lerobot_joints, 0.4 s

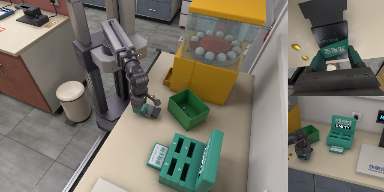R joints 16 20 13 0 -90 -44, 466 -123 857, 0 0 -100, 47 -88 0, 63. Torso joints 570. Camera 952 -490 1615, -52 42 -75, 62 78 1
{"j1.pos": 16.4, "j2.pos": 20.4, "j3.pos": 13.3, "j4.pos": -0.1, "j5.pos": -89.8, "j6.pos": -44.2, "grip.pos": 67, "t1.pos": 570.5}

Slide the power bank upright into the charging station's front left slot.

{"j1.pos": 17.6, "j2.pos": 25.4, "j3.pos": 18.3, "j4.pos": 4.7, "j5.pos": -85.7, "j6.pos": -30.8, "grip.pos": 57, "t1.pos": 570.5}
